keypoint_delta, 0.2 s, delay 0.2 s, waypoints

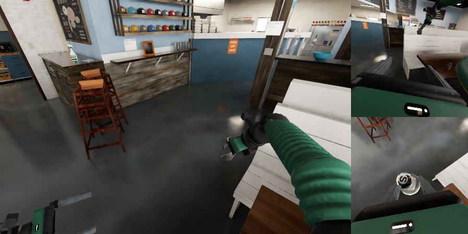R 226 466 472, -22 85 48, 91 0 42, 57. L -294 538 262, 84 19 51, 49 15 -86, 110. Base. Head 0 31. Camera 893, 0 52 85, 100 0 0

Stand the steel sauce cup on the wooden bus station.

R500499498504499503495499499 L500500498500499501500499501 B534552570 E500501
